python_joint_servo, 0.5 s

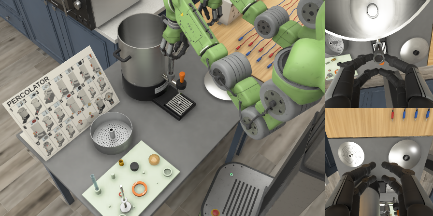R joints 23 -9 90 29 124 143 -64, 494 -370 270, 0 0 -100, -97 26 0, 12, tips 19 -14 146, 18 14 147, -18 14 147, -18 -14 146. L joints -30 15 82 14 57 -144 150, 517 -59 319, 0 -1 -100, -45 -89 1, 20, tips 19 17 146, 18 -18 146, -18 -6 142, -18 6 142. Torso joints 817. Base. Camera 137 813 1256, 26 -53 -81, -89 -45 1
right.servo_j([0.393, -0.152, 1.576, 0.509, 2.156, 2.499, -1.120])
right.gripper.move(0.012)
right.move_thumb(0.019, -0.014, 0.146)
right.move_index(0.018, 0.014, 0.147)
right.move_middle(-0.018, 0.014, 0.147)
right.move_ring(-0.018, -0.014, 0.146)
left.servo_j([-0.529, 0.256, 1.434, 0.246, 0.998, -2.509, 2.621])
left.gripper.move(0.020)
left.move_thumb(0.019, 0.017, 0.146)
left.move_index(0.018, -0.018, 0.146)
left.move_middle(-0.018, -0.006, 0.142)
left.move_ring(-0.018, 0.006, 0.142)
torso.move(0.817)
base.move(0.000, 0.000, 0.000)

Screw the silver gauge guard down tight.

right.servo_j([0.394, -0.153, 1.577, 0.510, 2.156, 2.499, -1.120])
left.servo_j([-0.507, 0.277, 1.335, 0.365, 1.068, -2.602, 1.966])
left.gripper.move(0.006)
left.move_thumb(0.019, 0.016, 0.145)
left.move_index(0.018, -0.015, 0.145)
left.move_middle(-0.018, -0.004, 0.141)
left.move_ring(-0.018, 0.004, 0.141)
